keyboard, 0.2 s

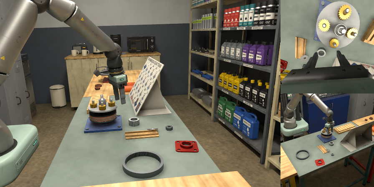R -104 302 1012, 8 100 4, -47 0 89, 63. Base. Camera 1247, -1 26 96, 100 3 0

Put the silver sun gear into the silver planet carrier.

> d33 f27 s6 k1 q5 j2
